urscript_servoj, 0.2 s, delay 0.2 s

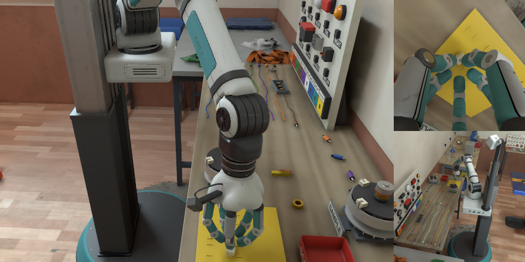R joints 67 54 74 -6 47 -138, 307 -630 56, -3 -11 -99, 27 96 -12, 22, tips 0 -19 147, 18 -6 147, 11 16 146, -11 15 147, -18 -6 147. Torso joints 729. Base. Camera 235 -1089 565, 1 86 -51, 100 -1 0
servoj([1.1706, 0.9406, 1.2869, -0.0970, 0.8226, -2.4061])
rq_move(219)
set_thumb([0.000, -0.019, 0.147])
set_index([0.018, -0.006, 0.147])
set_middle([0.011, 0.016, 0.146])
set_ring([-0.011, 0.015, 0.147])
set_little([-0.018, -0.006, 0.147])
set_torso([0.729])
set_base([0.000, 0.000, 0.0000])

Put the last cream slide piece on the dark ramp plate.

servoj([1.1697, 0.9932, 1.2823, -0.1079, 0.7675, -2.3938])
rq_move(226)
set_thumb([0.000, -0.016, 0.147])
set_index([0.015, -0.005, 0.147])
set_middle([0.009, 0.013, 0.146])
set_ring([-0.009, 0.013, 0.147])
set_little([-0.015, -0.004, 0.147])
set_base([0.000, 0.000, 0.0001])
